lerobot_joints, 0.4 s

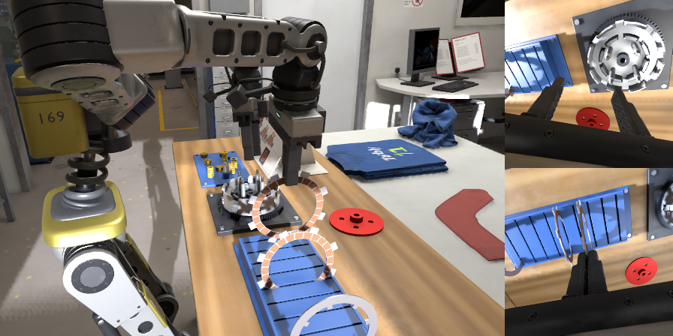R joints 38 117 -33 123 117 -82 25, 274 -409 219, 2 11 -99, 18 98 12, 2. L joints 96 -4 -89 94 -84 76 -119, 321 -154 170, -3 -24 -97, 59 78 -21, 66. Torso joints 433. Base. Camera -13 -915 468, 37 85 -37, 91 -41 -2
{"right_j1.pos": 37.5, "right_j2.pos": 116.8, "right_j3.pos": -33.4, "right_j4.pos": 122.5, "right_j5.pos": 117.5, "right_j6.pos": -81.7, "right_j7.pos": 25.4, "right_grip.pos": 2, "left_j1.pos": 96.0, "left_j2.pos": -3.6, "left_j3.pos": -88.7, "left_j4.pos": 93.8, "left_j5.pos": -84.3, "left_j6.pos": 76.5, "left_j7.pos": -118.7, "left_grip.pos": 60, "t1.pos": 432.8, "forward.pos": 0.0, "left.pos": 0.0, "turn_left.pos": 0.0}

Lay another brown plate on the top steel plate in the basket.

{"right_j1.pos": 45.2, "right_j2.pos": 116.3, "right_j3.pos": -37.1, "right_j4.pos": 118.7, "right_j5.pos": 132.4, "right_j6.pos": -82.5, "right_j7.pos": 20.4, "right_grip.pos": 0, "left_j1.pos": 93.4, "left_j2.pos": -2.9, "left_j3.pos": -83.4, "left_j4.pos": 94.6, "left_j5.pos": -85.5, "left_j6.pos": 68.7, "left_j7.pos": -121.8, "left_grip.pos": 60, "t1.pos": 432.8, "forward.pos": -0.1, "left.pos": 0.0, "turn_left.pos": 0.0}
